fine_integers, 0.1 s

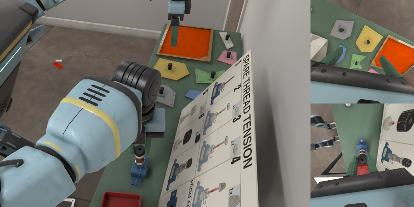R 521 -129 97, 0 1 -100, 100 3 0, 26. L 594 296 180, 0 0 -100, 0 100 0, 110. Camera 567 -494 602, -2 72 -69, 100 6 3
52058,-12875,9706,-21774,-22539,-179,2565,59439,29565,17975,-6,31416,-6,11000

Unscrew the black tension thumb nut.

51955,-13061,9802,-15342,-27451,-94,1582,59347,29520,17962,-5,31414,2,11000
